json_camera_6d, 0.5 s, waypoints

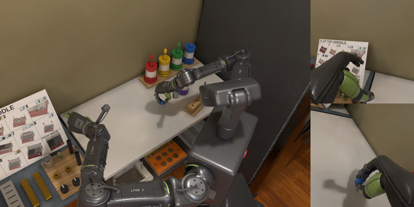R 32 -12 1591, -7 65 76, -93 -31 19, 9, tips 15 29 124, 24 53 126, 6 53 125, -10 42 57, -22 41 52. L -323 64 1336, -13 1 99, 91 39 12, 80, tips 15 1 124, 23 -95 125, 6 -94 125, -10 -40 66, -22 -39 60. Base. Camera 2148, 5 -66 -75
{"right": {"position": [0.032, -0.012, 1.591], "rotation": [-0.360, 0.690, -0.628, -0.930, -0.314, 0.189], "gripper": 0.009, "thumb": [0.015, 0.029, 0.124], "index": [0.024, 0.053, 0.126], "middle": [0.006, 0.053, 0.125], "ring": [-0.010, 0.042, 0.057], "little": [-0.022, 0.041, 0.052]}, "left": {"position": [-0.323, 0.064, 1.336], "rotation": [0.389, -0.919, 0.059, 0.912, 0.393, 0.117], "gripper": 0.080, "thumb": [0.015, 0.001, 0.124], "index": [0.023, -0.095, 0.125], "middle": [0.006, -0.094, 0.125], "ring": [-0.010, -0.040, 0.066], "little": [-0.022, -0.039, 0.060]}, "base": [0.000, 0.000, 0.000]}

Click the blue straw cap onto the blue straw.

{"right": {"position": [0.160, -0.079, 1.605], "rotation": [-0.397, 0.679, -0.618, -0.916, -0.333, 0.223], "gripper": 0.000, "thumb": [0.017, 0.043, 0.120], "index": [0.022, 0.046, 0.123], "middle": [0.006, 0.046, 0.122], "ring": [-0.010, 0.042, 0.057], "little": [-0.021, 0.042, 0.051]}, "left": {"position": [-0.323, 0.064, 1.336], "rotation": [0.388, -0.920, 0.058, 0.912, 0.392, 0.118], "gripper": 0.081, "thumb": [0.015, 0.001, 0.124], "index": [0.024, -0.095, 0.125], "middle": [0.006, -0.095, 0.125], "ring": [-0.010, -0.040, 0.066], "little": [-0.021, -0.039, 0.059]}, "base": [0.000, 0.000, 0.000]}
